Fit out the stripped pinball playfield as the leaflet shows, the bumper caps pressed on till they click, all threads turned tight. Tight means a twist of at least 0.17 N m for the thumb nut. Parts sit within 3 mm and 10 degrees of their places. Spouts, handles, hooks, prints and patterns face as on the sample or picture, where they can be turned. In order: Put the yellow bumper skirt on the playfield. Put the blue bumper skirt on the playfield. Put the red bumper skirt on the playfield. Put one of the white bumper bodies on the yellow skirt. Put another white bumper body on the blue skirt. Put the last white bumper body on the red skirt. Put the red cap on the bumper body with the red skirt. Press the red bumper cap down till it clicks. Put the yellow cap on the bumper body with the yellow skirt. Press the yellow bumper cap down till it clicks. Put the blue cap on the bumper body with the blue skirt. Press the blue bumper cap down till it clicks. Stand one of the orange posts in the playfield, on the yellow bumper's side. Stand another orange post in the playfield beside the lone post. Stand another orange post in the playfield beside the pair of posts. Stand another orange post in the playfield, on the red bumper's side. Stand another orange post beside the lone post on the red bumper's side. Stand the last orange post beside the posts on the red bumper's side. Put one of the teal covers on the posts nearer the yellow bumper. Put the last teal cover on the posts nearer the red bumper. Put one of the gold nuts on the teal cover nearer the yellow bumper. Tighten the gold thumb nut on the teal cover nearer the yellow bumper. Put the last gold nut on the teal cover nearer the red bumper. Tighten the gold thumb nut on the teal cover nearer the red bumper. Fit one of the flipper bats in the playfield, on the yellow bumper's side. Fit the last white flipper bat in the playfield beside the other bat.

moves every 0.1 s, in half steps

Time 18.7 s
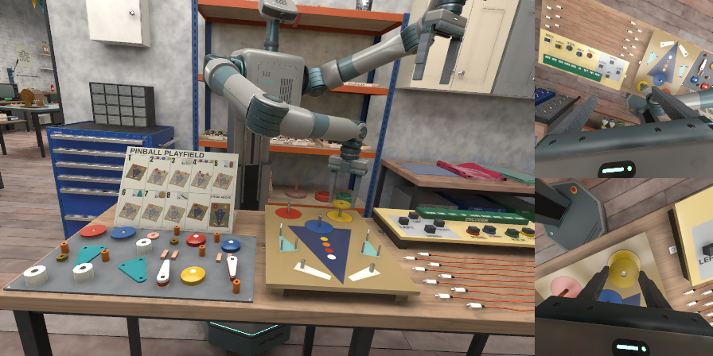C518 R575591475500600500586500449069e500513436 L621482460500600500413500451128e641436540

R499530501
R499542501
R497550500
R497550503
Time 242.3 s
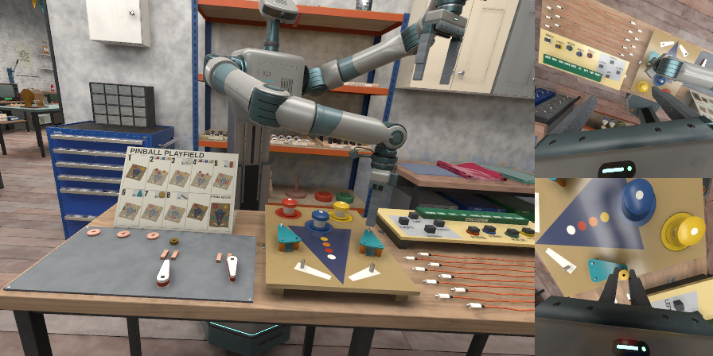C518 R586588434500600499544500590022e501507435 L621482460500600500413500451128e641436540

hold
hold
hold
hold
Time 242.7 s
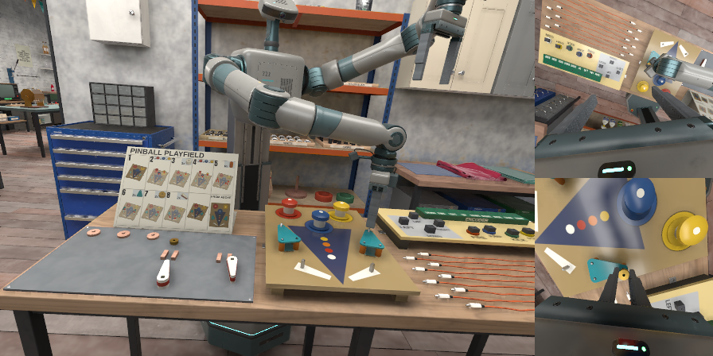C518 R586589433500600499544500590022e502507435 L621482460500600500413500451128e642436540

hold
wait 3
R494498500
R492498500
hold
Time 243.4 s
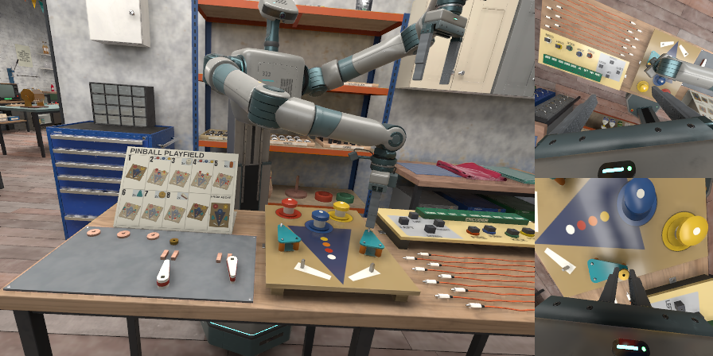C518 R586589433500600499544500590022e501507435 L621482460500600500413500451128e642436540

hold
hold
hold
R499502501501500501500
R499508501
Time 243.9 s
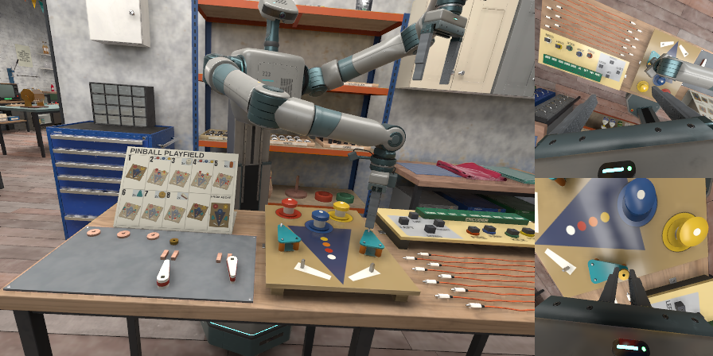C518 R586589433500600500544500590022e501507435 L621482460500600500413500451128e642436540

R499514501
R497516500
R496516502
R496514502
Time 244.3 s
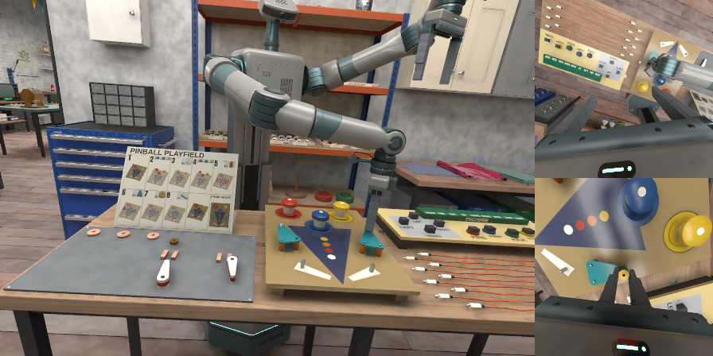C518 R586592433500600500544500590022e502508435 L621482460500600500413500451128e642436540

hold
hold
R499502501
hold
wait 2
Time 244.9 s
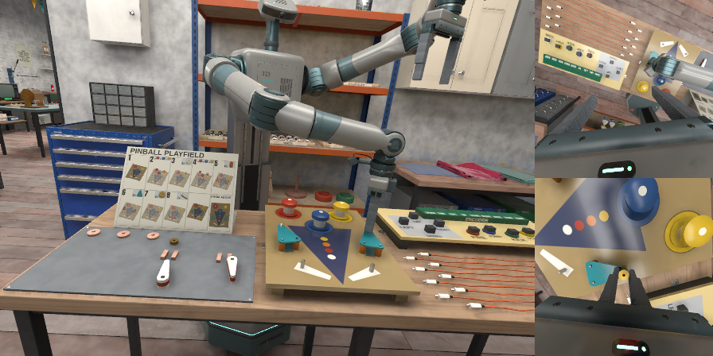C518 R585593433500600500544500590022e502509436 L621482460500600500413500451128e642436540

R499502501500530500500
R499502501500564500500
R499502501500602500500
R499502501499628499500
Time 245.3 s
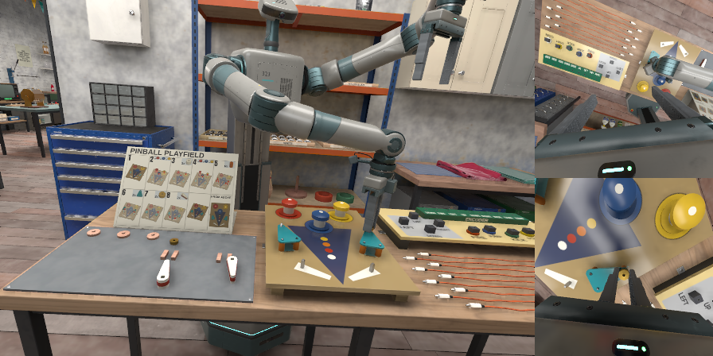C518 R586593433500600500571500571022e502510436 L621482460500600500413500451128e641436540

R497502500499646499500
R497502500499654499500
R497502500499656499500
R497502500499656499500e502528510
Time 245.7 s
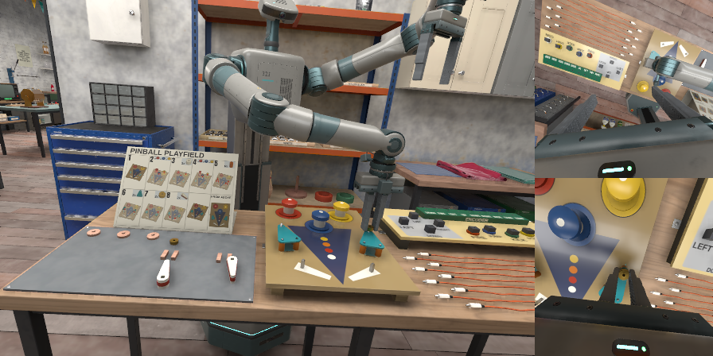C518 R586593433500600500600500499022e501512436 L621482460500600500413500451128e642436540

R497502500499658499500
R497502500499658501500
R497502500499658501500
R496500502499658501500
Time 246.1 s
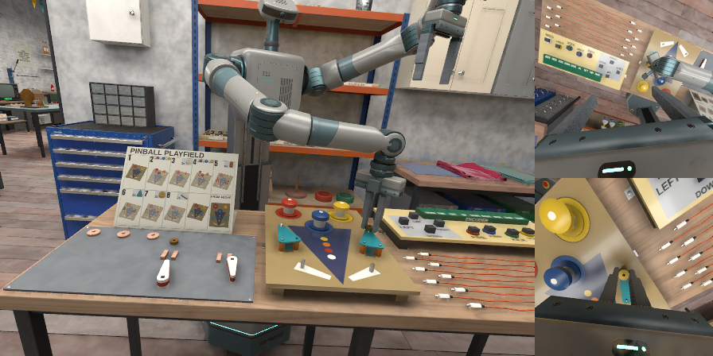C518 R586593433500600500574500433022e501515437 L621482460500600500413500451128e642436540

R496500502499658501500
R494500500499658501500
R496500502499658501500
R496500502499656501500e508532518
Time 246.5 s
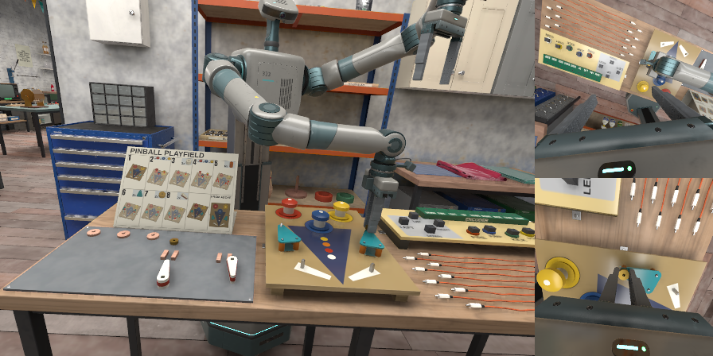C518 R586593433500600500500500400022e501519439 L621482460500600500413500451128e642436540

R494500503499656501500
R494500503499656501500
R494500503499658501500
R494500503499658501500
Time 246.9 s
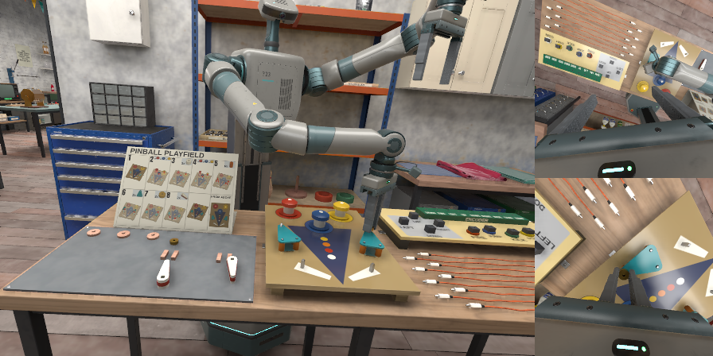C518 R586593433500600500420500441022e501524441 L621482460500600500413500451128e641436540

R494500503499658501500
R494500503500656503500
R496500504500656503500
R496500504500656503500e513532528
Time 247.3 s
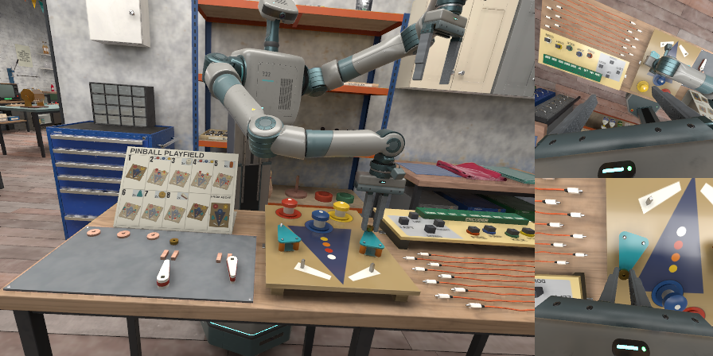C518 R586593433500600500402500519022e501528443 L621482460500600500413500451128e641436540

R496500504501656501500
R496500504501654501500
R497500503501642501500
R497500503501622501500
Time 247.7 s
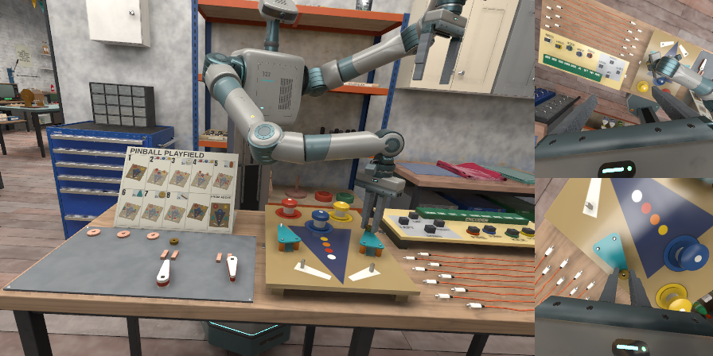C518 R586593433500600500445500583022e501533447 L621482460500600500413500451128e641436540

R497500503501584501500
hold
hold
hold
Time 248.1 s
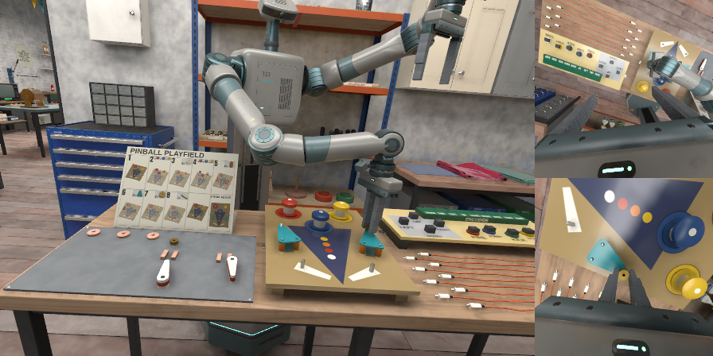C518 R585593433500600500469500595022e502535449 L621482460500600500413500451128e641436540

hold
hold
R497500503503500500511
hold
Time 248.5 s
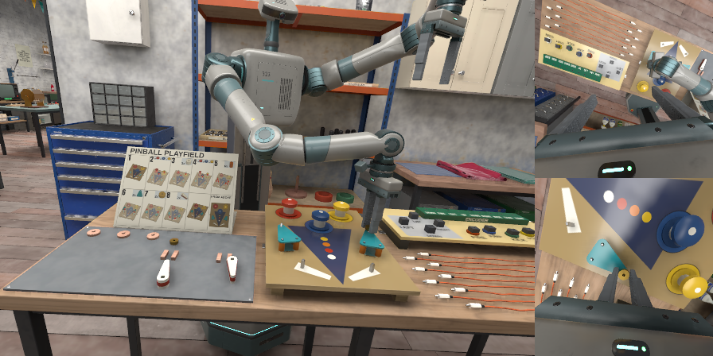C518 R585593433500600500470500595025e502535449 L621482460500600500413500451128e641436540

hold
hold
R497496500500494500500
R497496500500464500500
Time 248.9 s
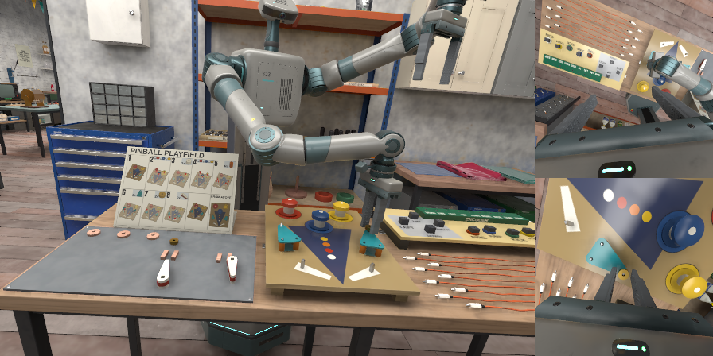C518 R586593433500600501470499595033e502535449 L621482460500600500413500451128e641436540

R497498500500426500500
R496498502500388500500
R496498502500366500500
R497496500500352500500e501470482
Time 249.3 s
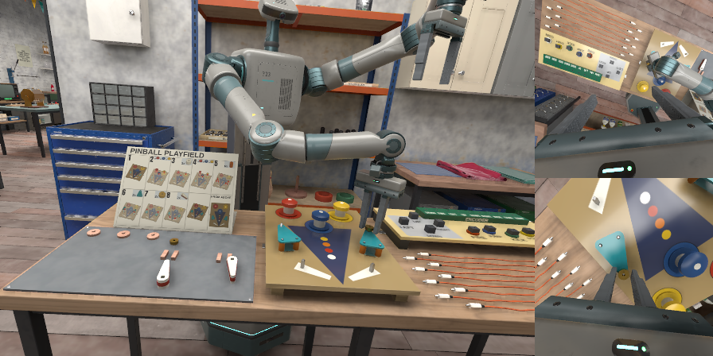C518 R586593433499600500423499563033e502532446 L621482460500600500413500451128e641436540

R496498502501348499500
R497496500501346499500
R497498500500344500500
R497496500500344500500
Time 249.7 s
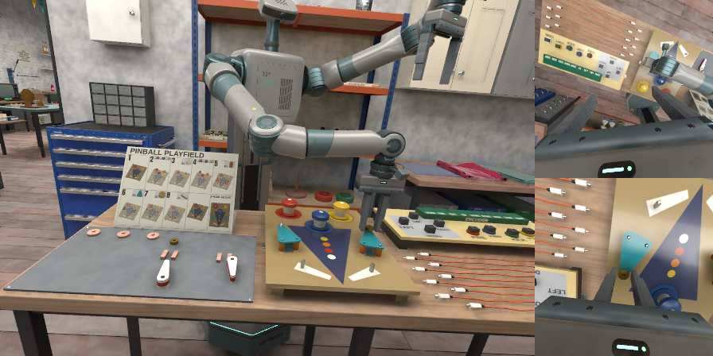C518 R586593433499600500401499487033e501527443 L621482460500600500413500451128e641436540

R497498503501344501500
R497498500501344501500
R497498500501344501500
R497498500501344499500
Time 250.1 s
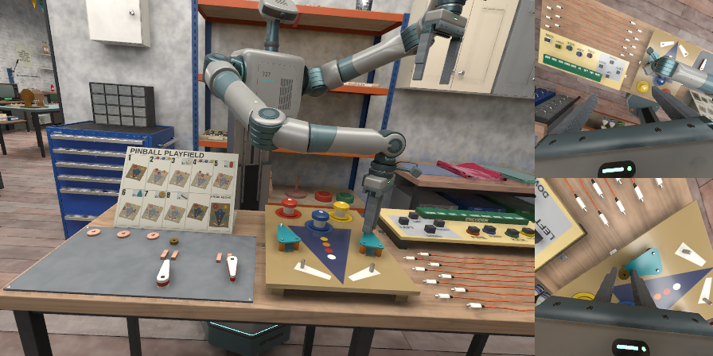C518 R586593433498600499443498418033e501522440 L621482460500600500413500451128e641436540

R496498502501344499500
R496496502503344500500
R497496500501344501500e504480496
R499498501500344500500
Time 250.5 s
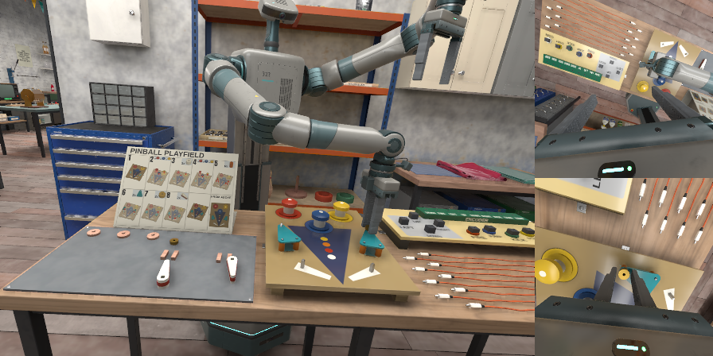C518 R585593433499600499512499401033e501518438 L621482460500600500413500451128e641436540

R499498501500344500500
R499498501500344500500
R496498502501344501500
R497496500501344501500
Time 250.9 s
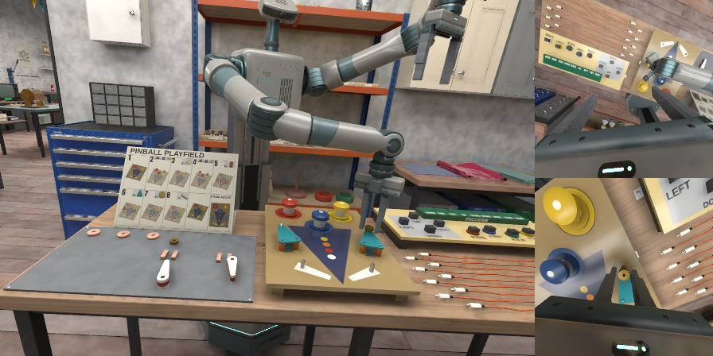C518 R586593433500600499582499442033e501515437 L621482460500600500413500451128e641436540

R497496500501346501500
R497498500500346500500
R497498503501346499500
R496498502500352500500
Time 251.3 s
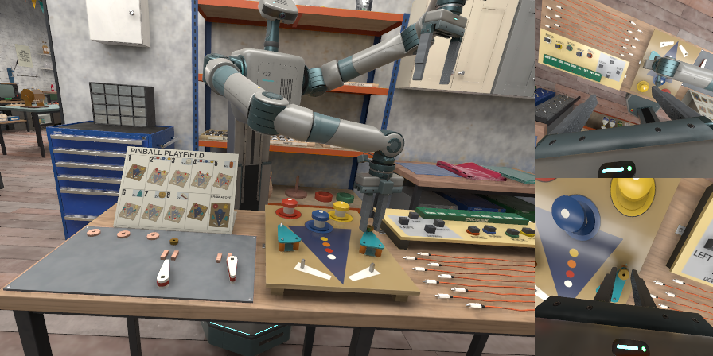C518 R586593433501600499595500530033e501511436 L621482460500600500413500451128e641436540

R497498503501368501500
R496498502501406501500
R499496501500446500500
hold
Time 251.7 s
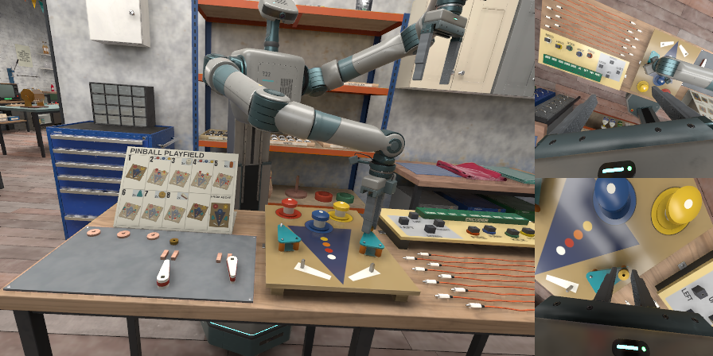C518 R586593433500600500569500572033e501509436 L621482460500600500413500451128e641436540

hold
hold
hold
R496498502500500500466
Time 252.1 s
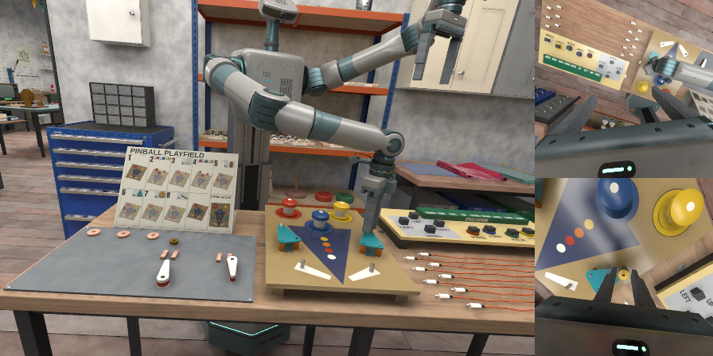C518 R586593433500600500568500573033e501509435 L621482460500600500413500451128e641436540

hold
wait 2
R497498503500506500500
R496498502500536500500
R496498502500574500500e502518507
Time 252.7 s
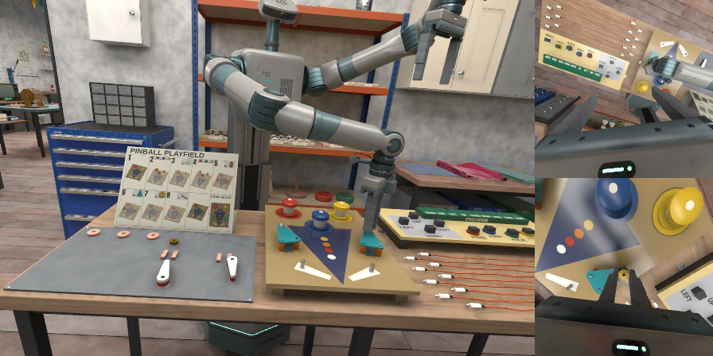C518 R586593433500600500569500572024e501509435 L621482460500600500413500451128e641436540

R496498502500610500500
R496498502500634500500
R496498502500648500500
R497498500499654499500
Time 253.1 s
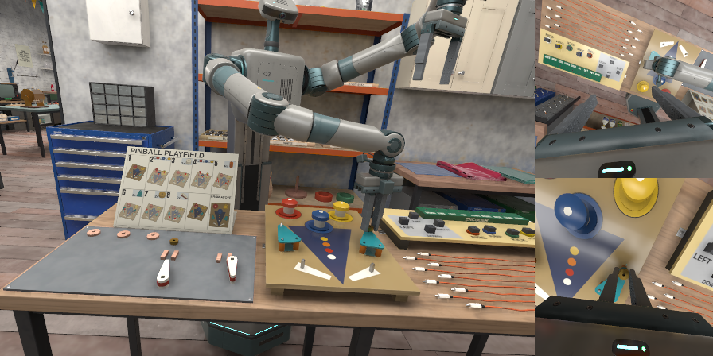C518 R586593433500600500597500524024e501512436 L621482460500600500413500451128e641436540

R496498502499654499500
R496498502499656499500
R496498502499656499500
R496498502499656499500
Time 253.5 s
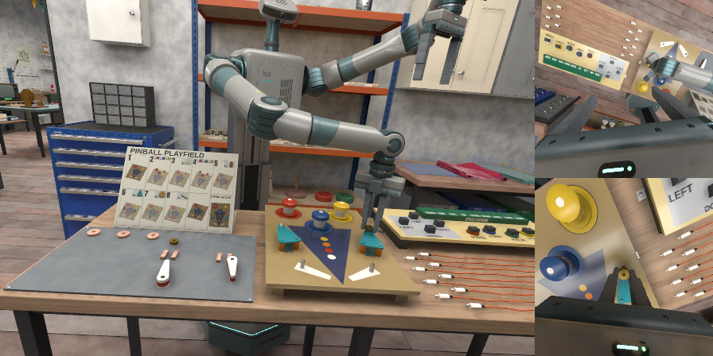C518 R586593433500600499584500445024e501515437 L621482460500600500413500451128e641436540

R496498502499656499500
R496498502497656500500e508528515
R496498502497656500500
R496498502497656500500
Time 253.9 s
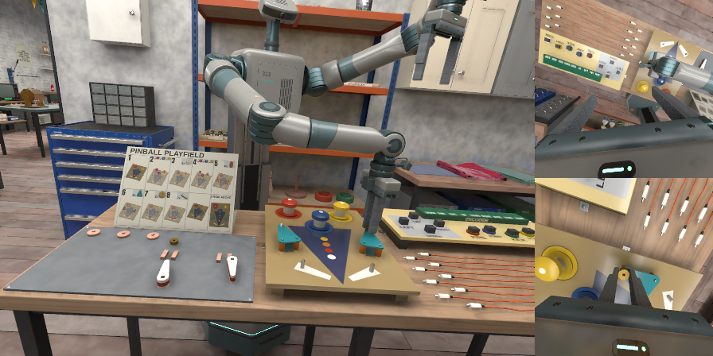C518 R586593433500600500506500400024e501519438 L621482460500600500413500451128e641436540

R496498502497656500500
R496498502499656501500
R496498502499656501500
R496498502499656501500
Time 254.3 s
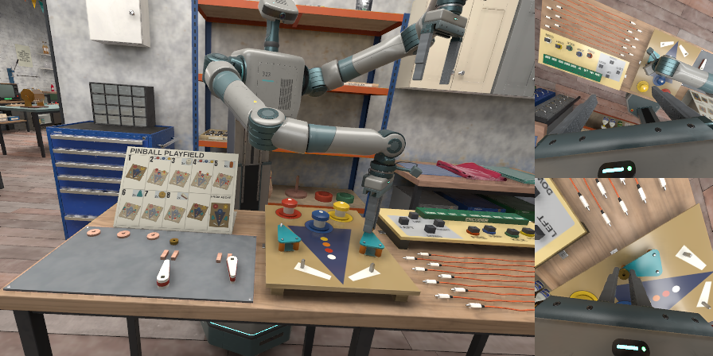C518 R586593433499600500430500428024e501523440 L621482460500600500413500451128e641436540

R496498502499656501500e510532522
R496498502499656501500
R496498502499656501500
R496498502499656501500
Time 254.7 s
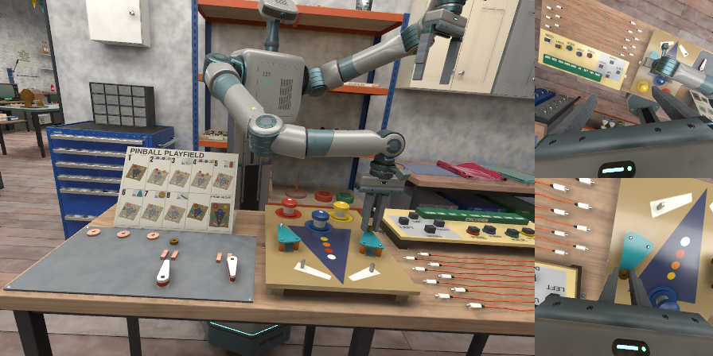C518 R586593433500600500400500503024e501528443 L621482460500600500413500451128e641436540

R496498502499656501500
R497498503499654501500
R497498503500646500500
R497498503500632500500
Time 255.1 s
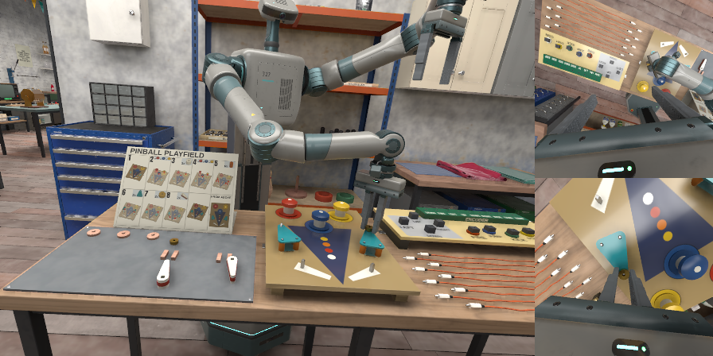C518 R586593433500600500427500568024e501533446 L621482460500600500413500451128e641436540

R497498503500594500500
hold
hold
hold
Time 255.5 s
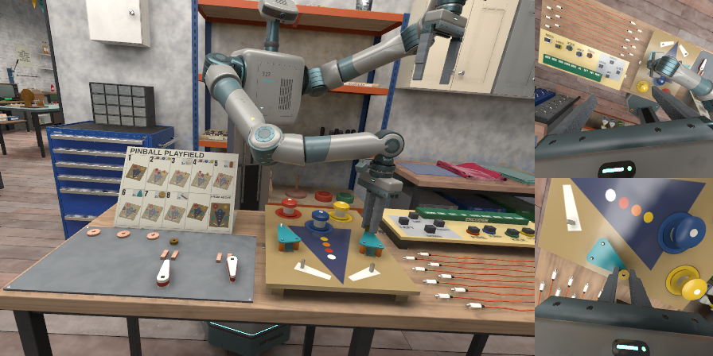C518 R586593433500600500468500595024e502535448 L621482460500600500413500451128e641436540

hold
hold
R496498502501500501510
hold
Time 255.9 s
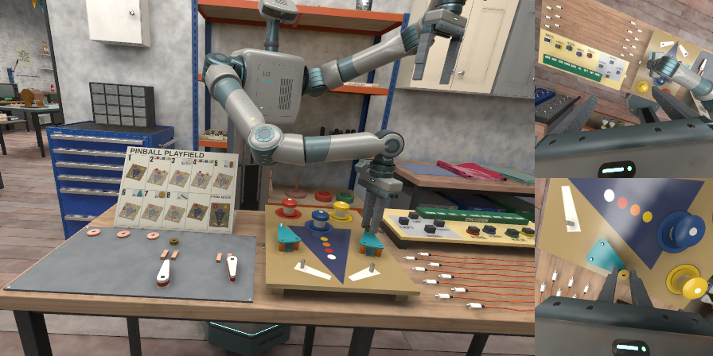C518 R586593433500600500469500595027e502535448 L621482460500600500413500451128e641436540

R496496502500494500500
R497496500500464500500
R497496500500426500500
R497498500500388500500e501476487
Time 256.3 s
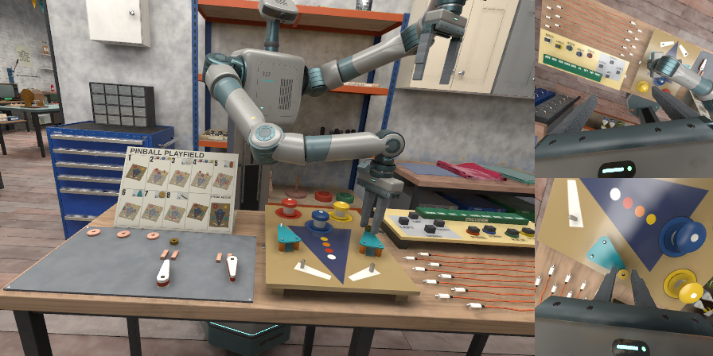C518 R586593433499600501456499590034e502534447 L621482460500600500413500451128e641436540

R497498500501366499500
R497498500501352499500
R497498500501348499500
R497496500500346497500
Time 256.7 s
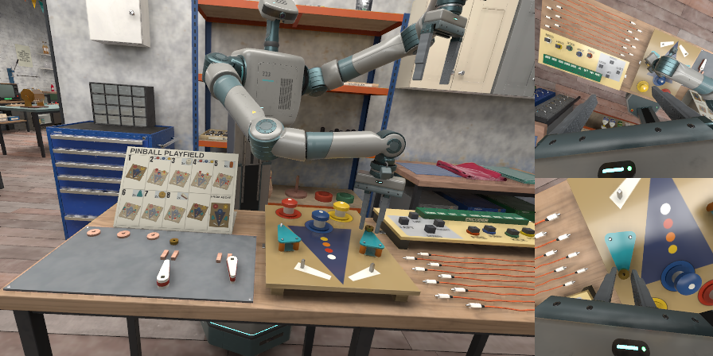C518 R586593433499600500407499536034e502529444 L621482460500600500413500451128e641436540

R496498502501344499500
R497496500501344499500
R497498503500344500500
R497496500499344499500
